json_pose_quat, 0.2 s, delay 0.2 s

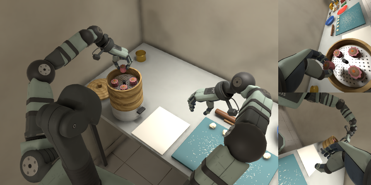R 495 -159 261, -2 14 -99, -9 99 14, 34, tips 13 16 104, 18 62 106, 3 63 105, -11 63 102. L 619 234 242, 0 0 -100, -52 85 0, 23, tips 13 -21 104, 20 -57 105, 5 -56 105, -8 -35 50. Base. Camera -144 -306 1022, 60 37 -72, 46 -89 -7
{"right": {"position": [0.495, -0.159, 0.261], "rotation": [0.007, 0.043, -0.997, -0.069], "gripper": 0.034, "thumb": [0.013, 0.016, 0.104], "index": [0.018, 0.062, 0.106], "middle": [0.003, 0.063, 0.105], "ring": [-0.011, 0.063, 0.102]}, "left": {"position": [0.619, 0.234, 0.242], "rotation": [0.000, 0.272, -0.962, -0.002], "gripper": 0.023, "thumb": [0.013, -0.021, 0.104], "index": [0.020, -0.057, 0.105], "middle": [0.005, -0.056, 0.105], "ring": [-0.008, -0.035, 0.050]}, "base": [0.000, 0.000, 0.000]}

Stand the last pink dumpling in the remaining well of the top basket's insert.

{"right": {"position": [0.495, -0.159, 0.262], "gripper": 0.035, "thumb": [0.013, 0.015, 0.105], "middle": [0.003, 0.063, 0.106]}, "left": {"position": [0.619, 0.234, 0.218], "rotation": [0.001, 0.271, -0.962, -0.002], "gripper": 0.008, "thumb": [0.013, -0.026, 0.103], "index": [0.020, -0.056, 0.104], "middle": [0.005, -0.055, 0.104], "ring": [-0.008, -0.035, 0.049]}}
